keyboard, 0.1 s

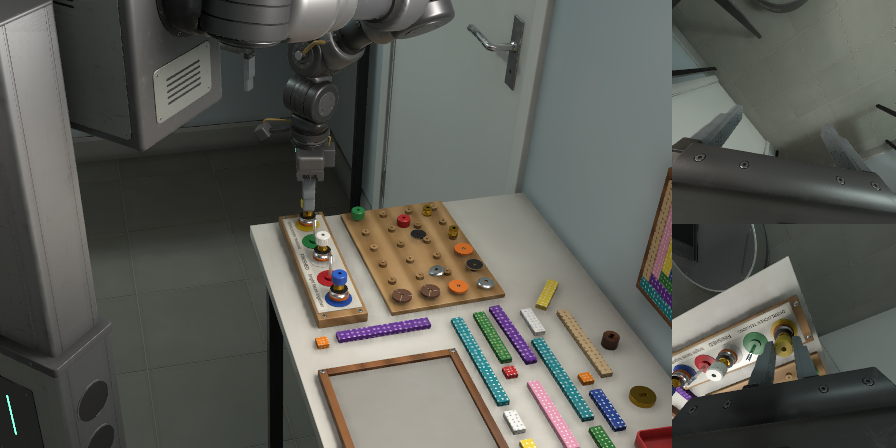R -18 931 1427, 0 100 0, -6 0 100, 24. L -202 840 1739, 0 100 0, -88 0 48, 110. Camera 1010, 2 57 82, 100 -3 0

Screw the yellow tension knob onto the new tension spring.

R> e11 x24
